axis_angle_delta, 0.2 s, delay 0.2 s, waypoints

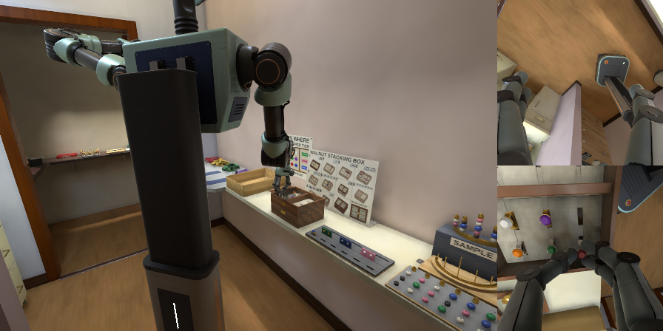R 521 -175 116, -9 9 -99, -74 66 12, 4, tips 0 -12 145, 12 9 147, -12 9 147. L 385 489 612, 0 0 -100, 0 -100 0, 126, tips 0 75 145, 12 -74 147, -12 -74 147. Base. Camera -590 -383 569, 91 31 -26, 31 -95 -5

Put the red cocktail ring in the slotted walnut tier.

right position: 0.0 0.2 -0.5; rotation: -0.52 0.68 -0.51 2.0; gripper: 0.0; thumb: 0.0 0.5 -0.2; index: 0.0 -0.4 -0.1; middle: 0.0 -0.2 -0.1
left position: 0.0 0.0 0.0; rotation: 0.61 -0.79 0.06 0.1
base: 0.0 0.0 0.0
